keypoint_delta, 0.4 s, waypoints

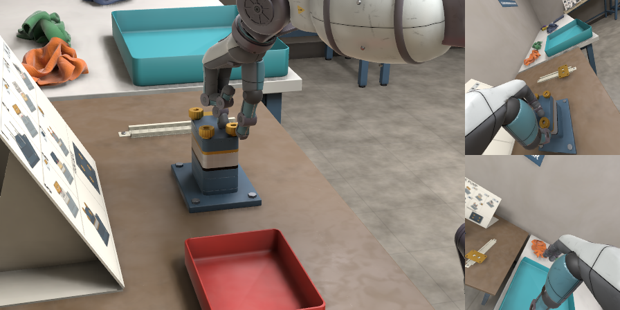R 57 140 1794, 0 100 0, -99 0 -13, 119, tips 21 -14 152, 30 130 154, 6 130 155. L 4 451 1154, -1 100 -1, 62 0 -78, 16, tips 21 -33 153, 23 -83 155, 9 -54 90. Camera 585, 0 40 92, 100 -1 0

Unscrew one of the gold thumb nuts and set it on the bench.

R500500500501500501501501500 L499500501480500498524499505t499500500i500500500m499500503
